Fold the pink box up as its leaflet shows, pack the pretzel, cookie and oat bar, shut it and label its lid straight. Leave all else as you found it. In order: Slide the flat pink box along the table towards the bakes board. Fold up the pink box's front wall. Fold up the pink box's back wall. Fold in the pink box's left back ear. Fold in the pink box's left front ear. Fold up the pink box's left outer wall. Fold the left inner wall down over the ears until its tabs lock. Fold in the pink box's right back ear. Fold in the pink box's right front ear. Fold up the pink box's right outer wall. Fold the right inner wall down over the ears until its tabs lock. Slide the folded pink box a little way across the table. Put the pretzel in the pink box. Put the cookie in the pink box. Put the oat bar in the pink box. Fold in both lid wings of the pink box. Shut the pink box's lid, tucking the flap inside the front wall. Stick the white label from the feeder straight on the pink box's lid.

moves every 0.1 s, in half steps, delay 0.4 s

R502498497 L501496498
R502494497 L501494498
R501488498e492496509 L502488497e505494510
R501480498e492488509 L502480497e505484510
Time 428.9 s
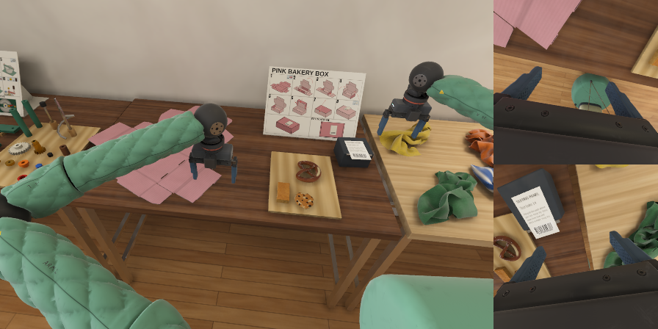C543 R638642442500600500600500490110e712603340 L480655395500600500600500490110e376619325

R502472497e492480509 L501472498e505474510
R502466497e492474509 L501464498e505468510
R501458498e491466511 L502456497e505464510
R501452498e491462511 L502452497e505460510
R501444498e491458511 L501444498e507454511
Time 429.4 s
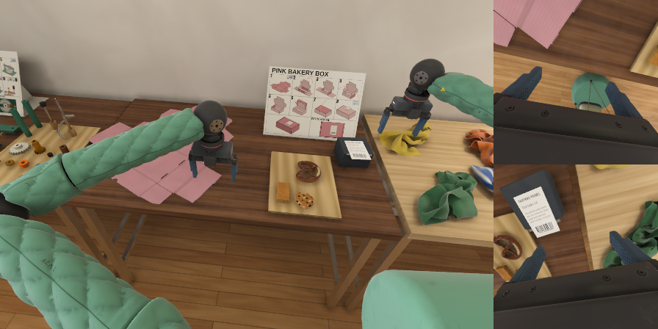C543 R638639442500600500600500490110e712601340 L479652395500600500600500490110e376617325

R502446497e492460509 L503446499e507454511
R502454497e492462509 L504454498e507460511
R504458498e492466509 L502458497e505462510
R503458499e491466511 L501456498e505462510
R501456498e491464511 L501454498e505460510
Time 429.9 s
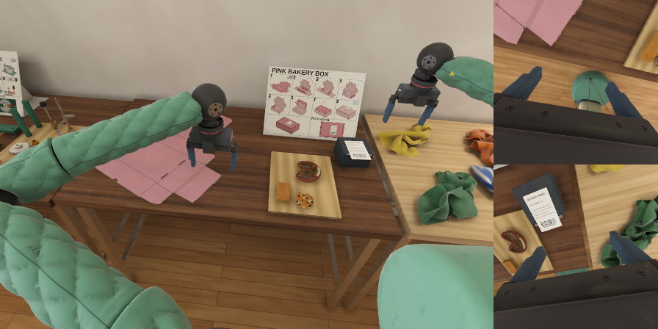C543 R638627442500600500600500490110e712590340 L479640395500600500600500490110e376606325

R501454498e491462511 L502454497e505460510
R502456497e492462509 L502454497e505458510
R502460497e492466509 L502458497e505460510
R502462497e491468511 L503460499e507464511
R501458498e491468511 L503460499e506464513
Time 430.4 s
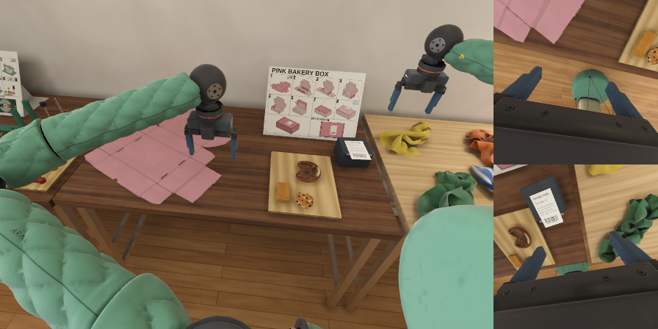C543 R638616442500600500600500490110e712579340 L479629395500600500600500490110e376595325

R501456498e491464511 L502456497e505460510
R502456497e491462511 L502454497e505458510
R502454497e491464511 L502454497e507460511
R502456497e491466511 L502456497e507462511
R502460497e491466511 L501458498e507462511
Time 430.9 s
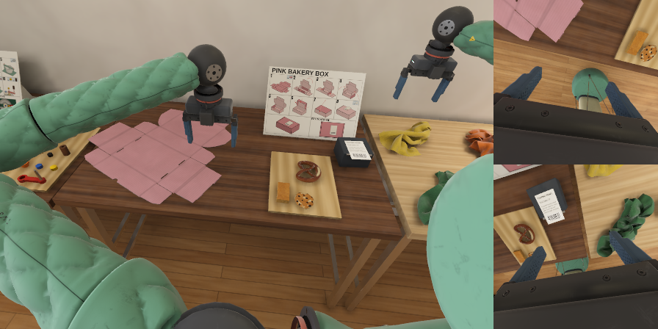C543 R638604442500600500600500490110e712566340 L480617395500600500600500490110e376581325

R502458497e491466511 L501456498e507462511
R501458498e490468513 L502458497e507464511
R501462498e490468513 L502462497e507464511
R502460497e491466511 L501460498e506462513
R502456497e491462511 L501454498e506458513
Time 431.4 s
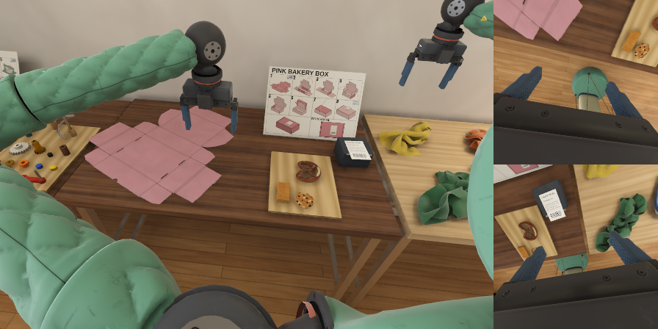C543 R638594442500600500600500490110e712557340 L479607395500600500600500490110e376572325

R502452497e491460511 L502450497e506456513
R502450497e490458513 L504450498e506454513
R502450497e490460513 L504450498e506454513
R502454497e490462513 L502452497e506456513
R504458498e491462511 L502456497e507458511
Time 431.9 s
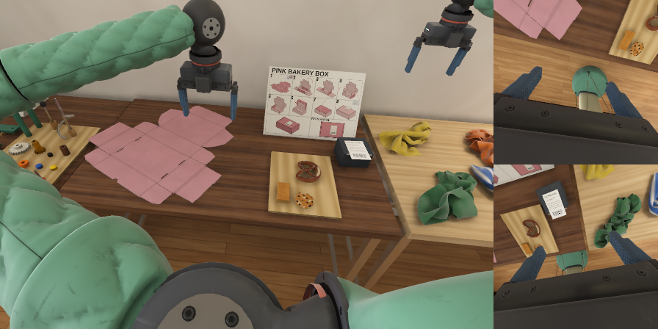C543 R638583442500600500600500490110e712546340 L479596395500600500600500490110e376562325

R504464498e491464511 L502464497e505462510
R502470497e490472513 L501470498e505468510
R502478497e490484513 L501478498e506478513
Re490496513 L502486497
R501494498
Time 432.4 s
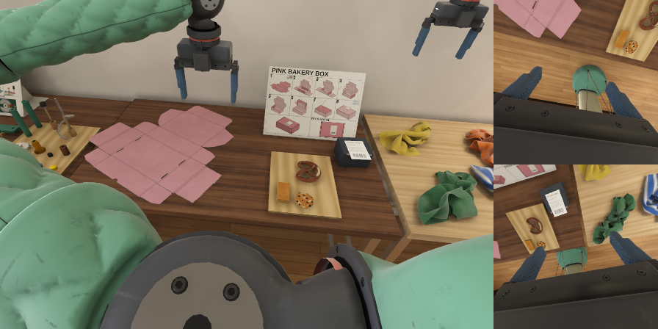C543 R638570442500600500600500490110e712531340 L480583395500600500600500490110e376547324

hold
hold
hold
hold
B500501500
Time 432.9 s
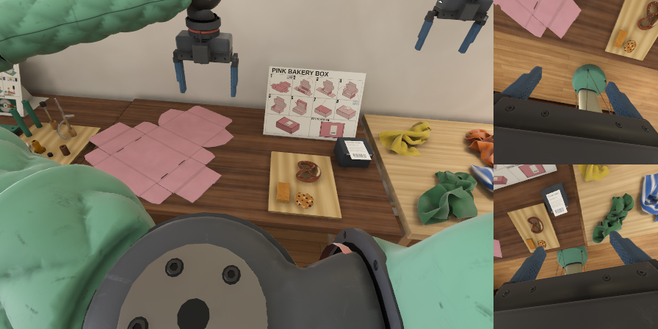C543 R638568442500600500600500490110e712529340 L480581395500600500600500490110e376544324

B499505500
L501496498 B498510500
R498496496 B497516500
B496521500
B495527500
B494531501
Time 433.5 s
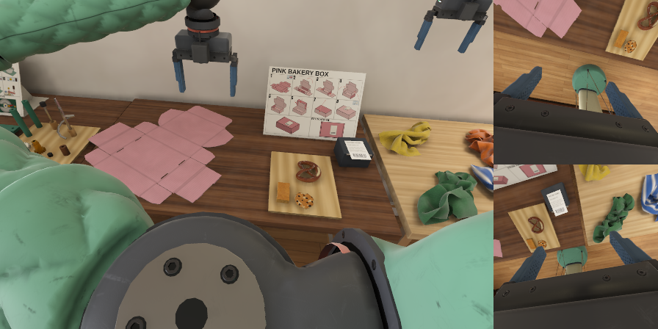C543 R637568442500600500600500490110e711529340 L479580395500600500600500490110e375544324

B493536501
B492541500
B492545500
B491548501
B490550501
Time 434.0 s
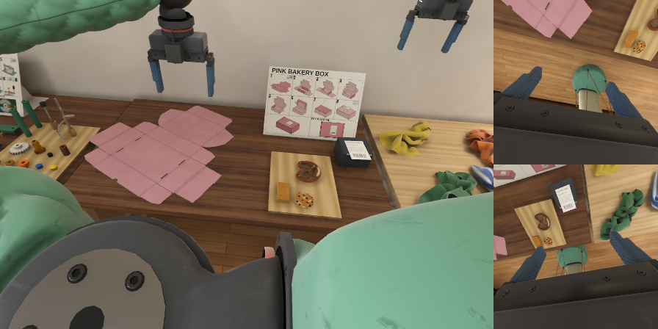C543 R623568441500600500600500490110e699529339 L464580393500600500600500491110e362544323

B489554501
B490555501
B490557501
B489560501
B488559501
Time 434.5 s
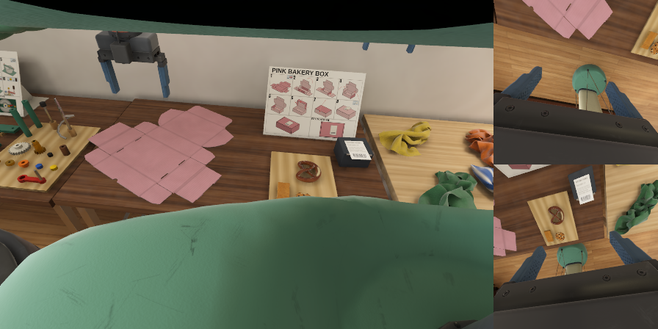C543 R596568439500600500600500490110e673529337 L438580391500600500600500491110e337544320

B489559501
B489559501
B489558500
B489558500
B489556501
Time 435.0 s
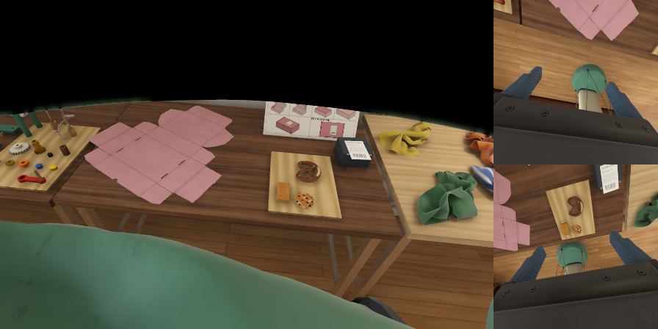C543 R563568436500600500600500491110e641529334 L405581388500600500600500491110e305544317

B490553501
B491550501
B491546501
B492542501
B493538500
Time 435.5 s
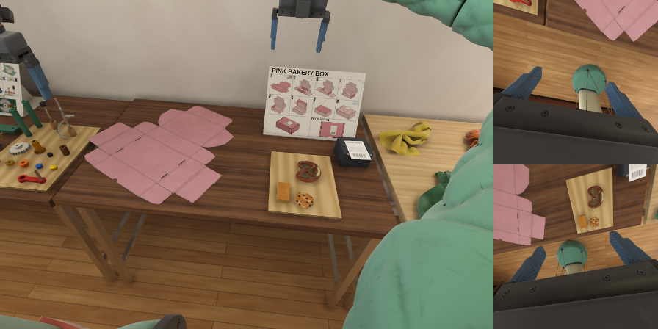C543 R532568433500600500600500491110e610529331 L373581384500600500600500491110e274544313

B493534500
B494529500
B496524500
B497519500
B497513501
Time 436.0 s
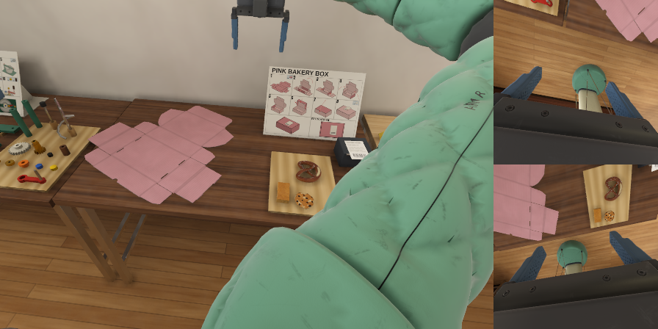C543 R508568431500600500600500491110e585529329 L350580382500600500600500491110e249544311

B498507500
hold
hold
hold
hold
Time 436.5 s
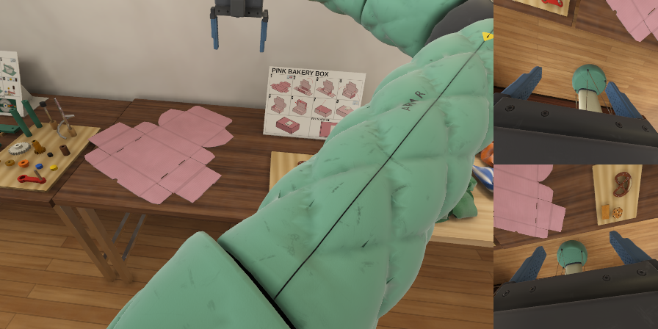C543 R496568430500600500600500491110e573529328 L338581381500600500600500492110e237544309

hold
hold
hold
hold
hold
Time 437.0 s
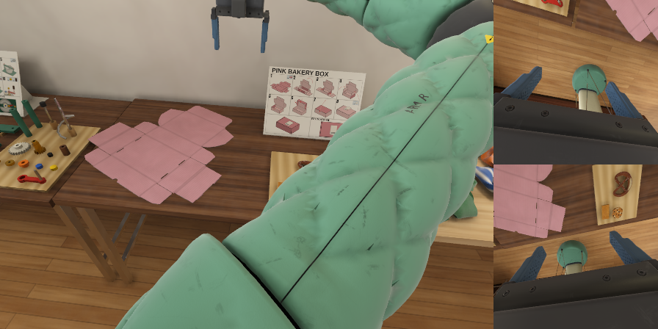C543 R497568430500600500600500491110e572529328 L339580381500600500600500491110e236544309

R464530471505514522494 L523498500493528496491
R421560445507530542488 L544502505486554492482
R406574436503538553500 L556510515484566488500
R401566440496538556495e530572478 L556518527488566486471
R400554441490540555500 L553528537492566483500e542512565
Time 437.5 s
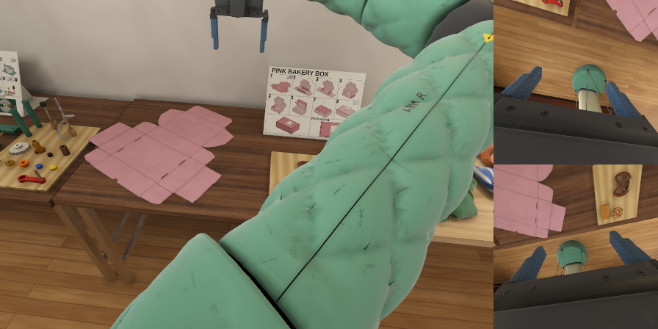C543 R496568429499600500599501490110e572529328 L339580381500600499599499489110e236544309

R398540440485540556494 L552536546496566484460e544512566
R404526442480538556500 L552546553503566480462
R410516443477538554495 L553558558508566479471
R415510448471538552500 L554572568517564480500
R423502453469536551495 L551584573524562480488
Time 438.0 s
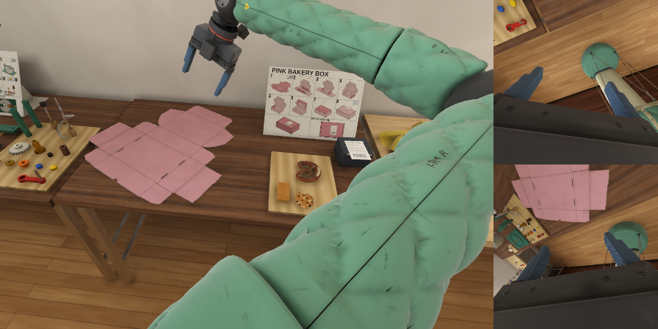C543 R469586414454588508578544456087e582545320 L353586388508598485574484434095e244546323

R432496458465536549500e502546492 L545594576530558481500e537548543
R437490464464536548495e501540494 L538600577535552484489e531548533
R445486471462534547500e499540497 L531602573539548486500e526556523
R451488477460532546495 L527608570543544487489e519562514
R459486487460532543500 L521608569548540490500e517558510
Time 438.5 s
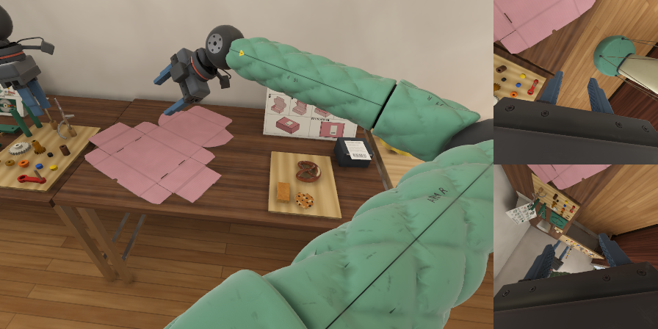C543 R447589401421560512531556423077e587560314 L368606407518598489519486403044e254555337

R466488491460532543495 L519612565552538492489
R474490501458534542500 L516616559558538493500
R481490507456534541495 L512612549561536495489
R491498515457534540500 L506606536563534496500
R496506521456536538495 L503596525559530499500e503564483
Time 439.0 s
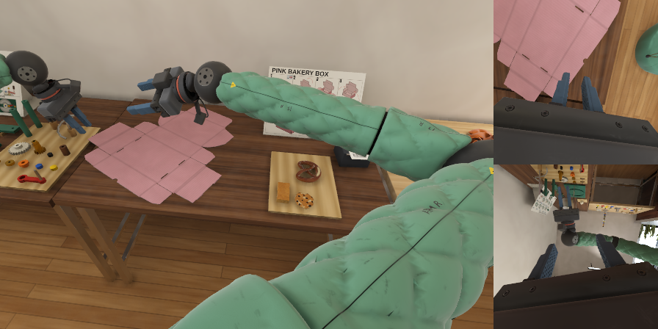C543 R433586396407529523485526405062e588567311 L376635427530594516477523406012e259568341

R501510529458538535500 L495576523538516500500
R503520534459538533494 L487556525514502499500
R501532536456540534500 L482552529504496500500
R500540535453538535494 L483546527502496501500
R499544532454538533500 L491526515
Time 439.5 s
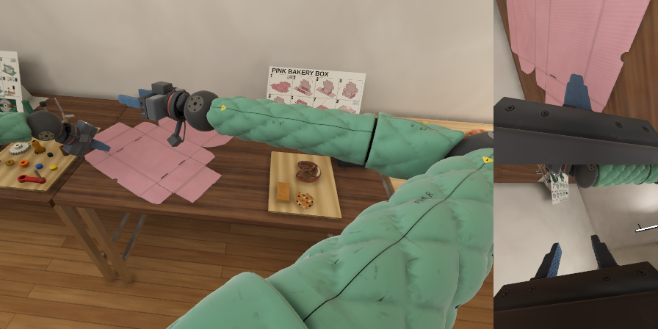C543 R430587400412509546453476415052e588564312 L378664438543576549453565440000e259586336

R499548532457538532494
R500554531457540532500
R500566531457542532494 L500496496
R497576531455542531500
R495582527457542528494e443550547
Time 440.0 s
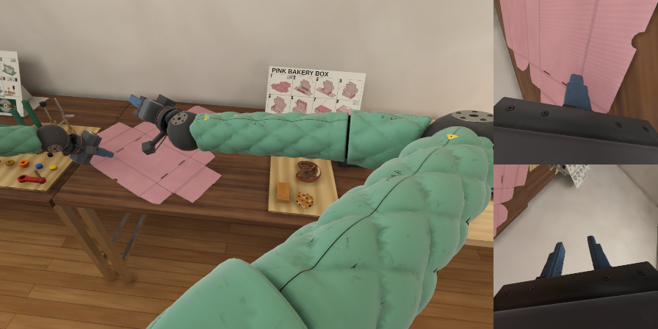C543 R430598410431508572444430455034e582562321 L375676444542574552454567442000e261593337

R493592524456546527500
R487596518458548523493
R479604508458548519500e418568551
R469606500457548516494e408566552
R460608489457550513500e397572550
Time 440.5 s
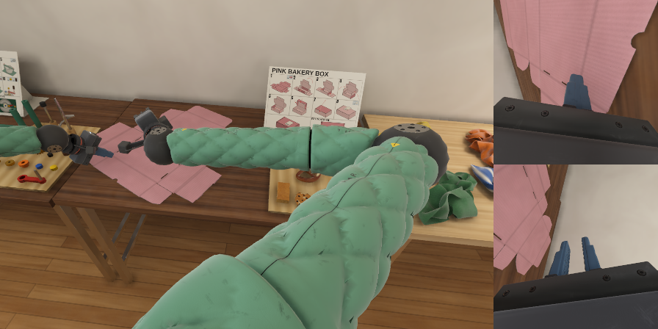C543 R429618419459525587462408509022e571575331 L375676444542574552454567442000e261593336

R447610479456550511492e385576547
R434608467456550506500e371580543
R433594464461544502500e374574534
R457576483474526501500
R487558511
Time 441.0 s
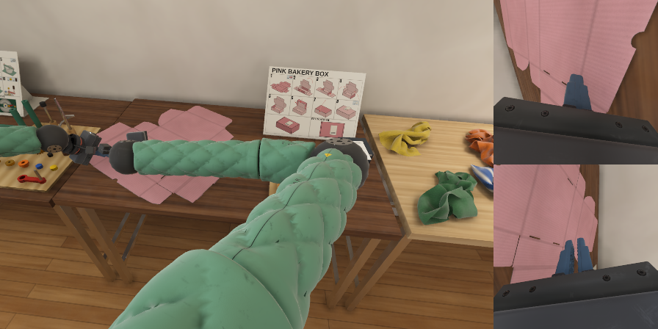C543 R421648420492557582493418556000e549593344 L375676444542574552454567442000e261593336

R506548525
R509544524
R505526515
hold
R498496499
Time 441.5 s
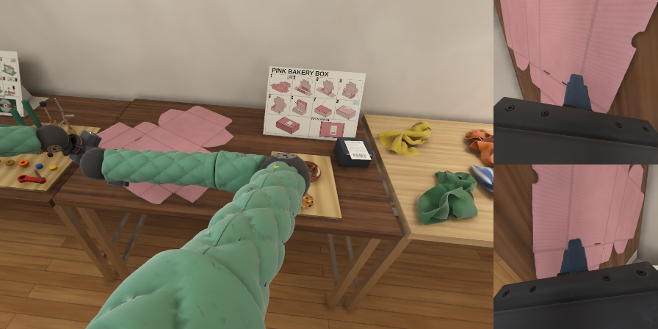C543 R410671418510574566511433574000e525609350 L375676444542574552454567442000e262593337

hold
hold
hold
R504496498 L504496498
R505494496 L505494496
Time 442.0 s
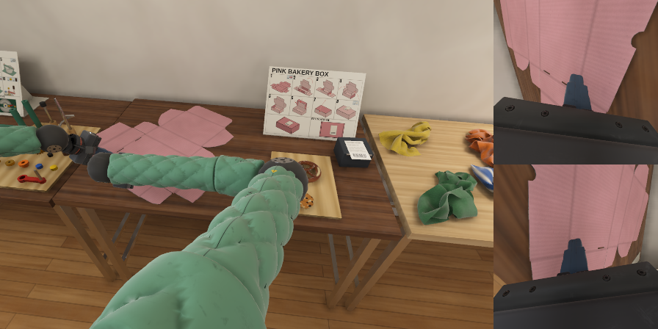C543 R410676421510574566511433574000e524611350 L374676444542574552454567442000e261593336

hold
hold
R501502498 L502502497
R500528500e483512501 L501530498
R499554502e479524496 L500556500499500502500
R501552503e480526495 L500552500
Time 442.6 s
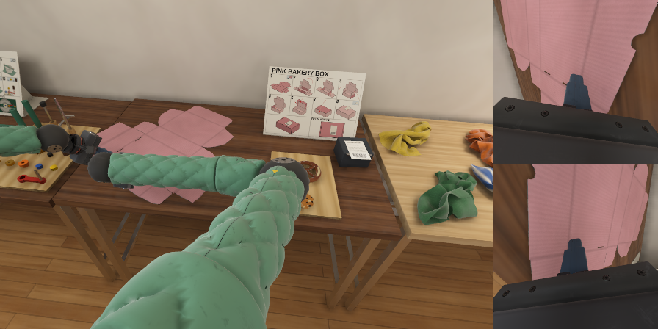C543 R410676420510574566511433573000e525611349 L375676444542574552454567442000e261593336

R502534501 L500532500
R501516498 L502516497
R503510495 L506510494502498501500
R513504489500498500500 L512506484502496501500
R526504481500494500500 L522506471500494500500
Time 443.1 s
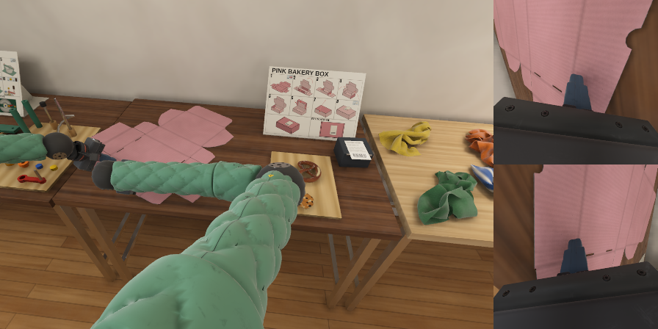C543 R410685421510574566511433574000e523615349 L375685445542575552453567442000e264597337

R538504472497490501500 L531506456497490501500
R548506468497488501500 L539506447497486501500
R551506466498486499500e555488479 L544506443497486501500
R552506464500486500500e555484479 L543508442498488499500
R551506466498486499500 L542508443498488499500
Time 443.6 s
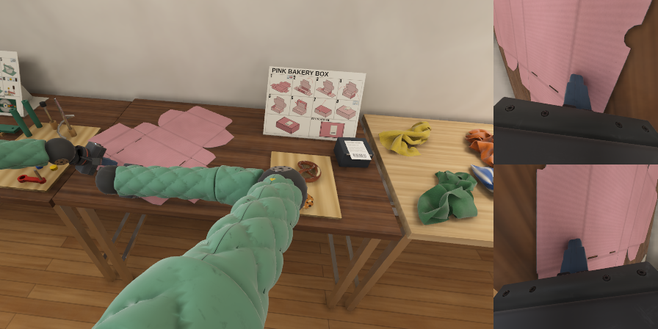C543 R412687419508574567509432573000e525616347 L376687442540574555455568441000e264601336

R551506466498486499500 L543508442497486501500
R551506466498486499500 L544508443497486501500
R551506466498486499500 L544508443497486501500
R549506466497486501500 L544508443497488501500e526532507
R549506466497486501500 L546508444497488501500
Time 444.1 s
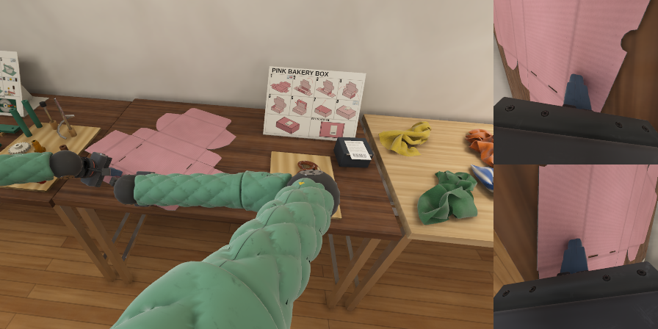C543 R425687410499574568499432574000e544611339 L386687428532573560465568436000e266612331

R550506467498486499500e547478473 L546508444497486501500
R549506469498486499500 L545508445496486500500
R549506469498486499500 L546508444496488500500
R550506467497486498500 L546508444497488501500
R549506469497486498500 L548508445497486501500
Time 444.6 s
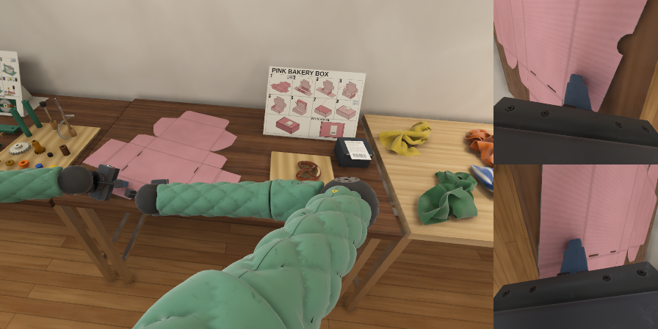C543 R437687402489573567489432573000e559606330 L397687414523573564473568432000e272621330

R548506471497486501500 L547508446496486500500
R541506476497490501500 L540508454496490500500
R531504479498492499500 L532504463497494501500
R518486485e514476497 L517488475497496501500
R509470494e506474506 L507472488
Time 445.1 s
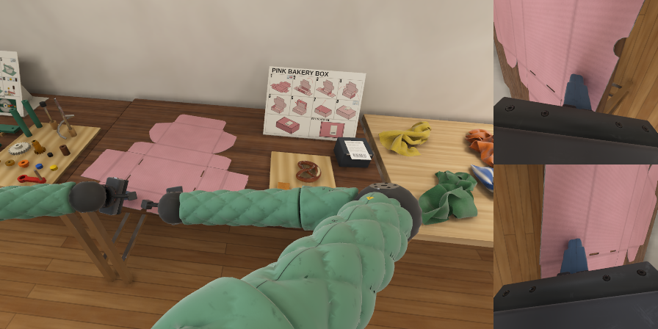C543 R449687394481573565479432570000e573600320 L408687401514573566483568429000e281631330

R501470498 L500472496
hold
hold
hold
hold
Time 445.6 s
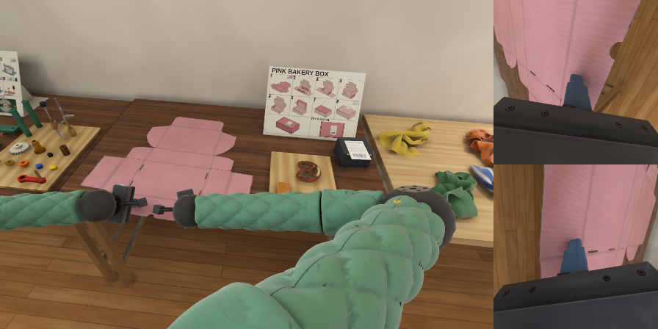C543 R455684391477574564476432570000e577596317 L413685395511574566486567427000e284634331

hold
R497498498 L498498499
R494498499 L496498500
hold
hold
R500494500 L498498496501502498500
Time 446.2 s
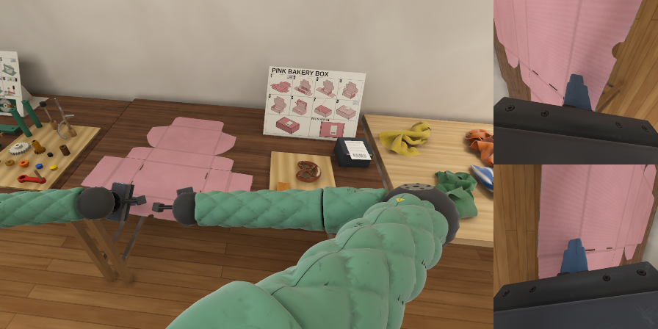C543 R455683391477574563476433570000e578595317 L413683395511575566486567427000e284633331

R505468503497502501500 L498496485510504495500
R512442507491504504500 L498492473519506493500
R523438516477512512500 L497490466524510491500e475504471
R528450527460522520500 L496488465525510490510
R534466540452526525500 L497490466525510490500
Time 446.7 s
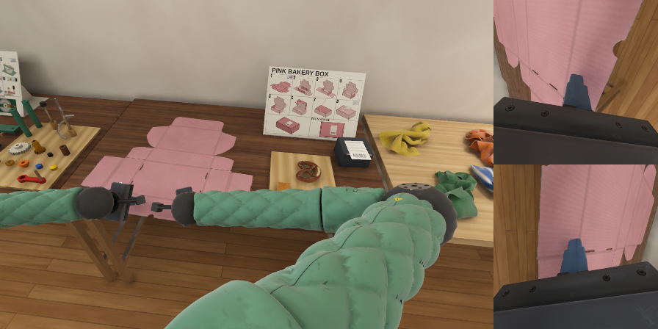C543 R454683391477574563476433570000e577595317 L412683395512574566486567427000e283633331

R539480547451528526510 L497492466524510491517
R541488548452528525500 L497490466522510490500
R541490548449528525521 L497492463523510488507
R538490549449528525500 L497498466525510490500
R538488549451528526514 L499506471525510490500e488514467
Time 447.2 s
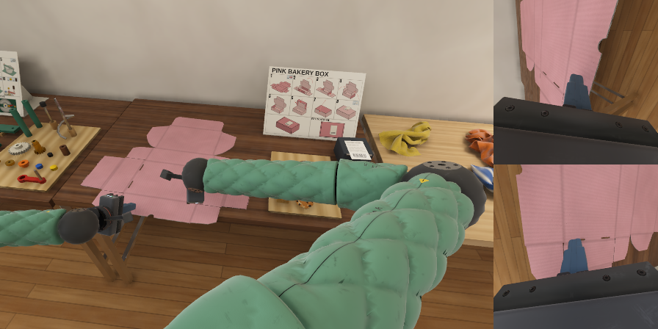C543 R462670398474586543498455589000e582579318 L412681386524556579488583445010e274635320

R536488548452528525500 L499516486524508491500e495514474
R536488548452528525514 L500524496524508491500e501518475
R536486548451526526500 L503528502524510491500
R537486551451528526515 L503528507522510490500
R537484551452528525500e457536537 L508518517513506494500
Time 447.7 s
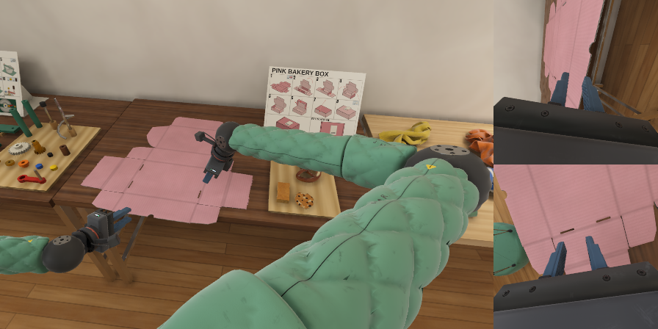C543 R473668411460591513527498596039e580577320 L411681378535537586492593464024e270638311

R536484552451528526514e451534543 L515510530
R538484553451528526500 L518504536
R535482554452528525514 L518504536
R537480555452528525500 L514500527
R537480555452526525514 L508500514500500500494
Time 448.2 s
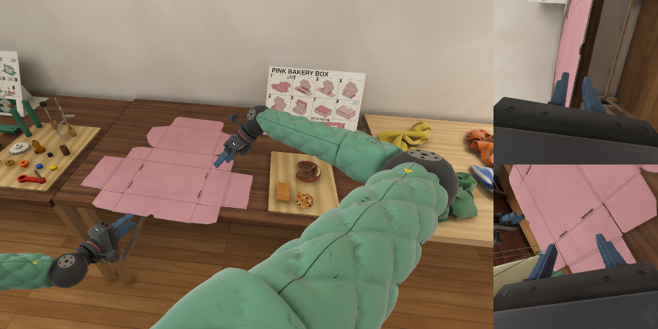C543 R483665425439578487544548576068e574584326 L413688380544517588497598482024e270642305

R536478557453526523500e407566544 L502488504
R533480553456526522500e400574545 L498478499501500498476
R519494526473516514500e424550533 L498484496
R504498505490506505500e453520523 L498494496500500500500
R498496496 L498496496
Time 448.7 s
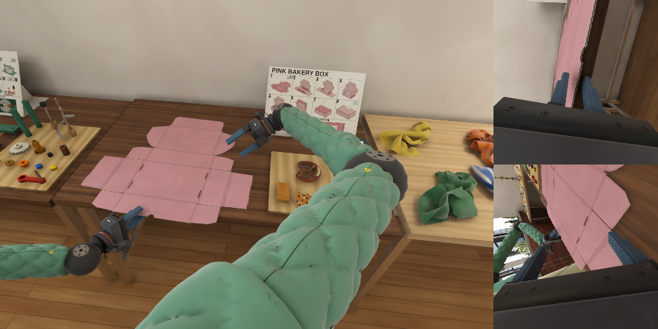C543 R494661441417551475542585533110e561593335 L417689388544517588497598483024e275645309

hold
hold
hold
R487500494 L502496473
R476504493 L505490445497498501500e501508494
